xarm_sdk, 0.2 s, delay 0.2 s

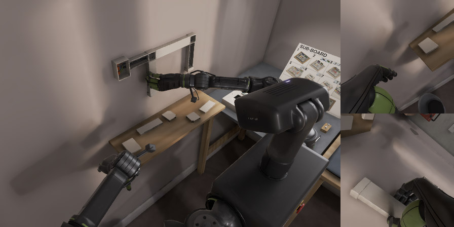R 667 -137 1133, 100 2 -7, -2 100 -4, 35, tips 15 22 124, 21 73 125, 4 72 125, -13 72 121, -28 70 109. L 420 227 997, 0 0 -100, -100 0 0, 96, tips 15 12 123, 21 -106 124, 4 -106 125, -13 -107 122, -28 -104 102. Base. Camera -69 434 1769, 54 -50 -68, -67 -74 1
right.set_servo_cartesian([666.9, -137.0, 1132.6, -146.9, 85.5, -145.8])
right.set_gripper_position(312)
right.move_thumb(15.4, 22.2, 124.1)
right.move_index(21.3, 72.5, 125.4)
right.move_middle(4.0, 72.4, 124.6)
right.move_ring(-12.6, 72.1, 121.4)
right.move_little(-27.5, 69.8, 109.5)
left.set_servo_cartesian([420.4, 227.5, 997.0, 179.8, 0.0, -90.0])
left.set_gripper_position(850)
left.move_thumb(15.1, 12.0, 123.1)
left.move_index(21.1, -105.6, 124.2)
left.move_middle(3.9, -106.2, 125.3)
left.move_ring(-12.6, -106.9, 121.5)
left.move_little(-28.1, -104.4, 102.2)
base.move(0.0, 0.0, 0.0)

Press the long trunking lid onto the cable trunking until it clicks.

right.set_servo_cartesian([665.8, -136.6, 1132.1, -147.1, 85.5, -146.0])
right.set_gripper_position(198)
right.move_thumb(15.3, 25.1, 123.6)
right.move_index(20.5, 71.3, 125.3)
right.move_middle(3.8, 72.3, 124.8)
right.move_ring(-12.8, 72.2, 121.8)
right.move_little(-27.4, 69.6, 109.5)
left.set_servo_cartesian([419.9, 227.6, 997.3, 179.8, 0.0, -90.0])
base.move(-0.3, 0.0, 0.0)
